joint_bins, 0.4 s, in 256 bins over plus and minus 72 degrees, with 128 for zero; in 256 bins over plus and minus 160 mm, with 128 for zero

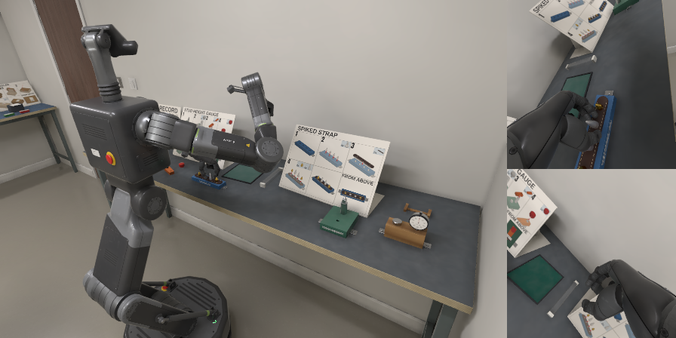R joints 56 47 -28 113 59 -97 26, 478 -252 302, 0 1 -100, 97 25 0, 24, tips 15 27 124, 24 66 125, 7 66 125, -10 40 66, -21 39 59. L joints 79 26 -115 115 31 -49 68, 353 -18 41, -1 1 -100, -67 75 1, 23, tips 15 -28 124, 24 -65 126, 6 -66 125, -10 -41 61, -21 -40 55. Torso joints 389. Base. Camera -498 -951 699, 70 55 -45, 58 -81 -7

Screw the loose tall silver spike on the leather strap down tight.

128 128 128 128 128 128 128 63 128 128 128 128 128 128 128 128 128 128 128 128 128 128 128 108 108 146 122 124 57 189 61 128 128 128 128 128 128 128 128 128 128 129 131 128 129 131 128 128 128 128
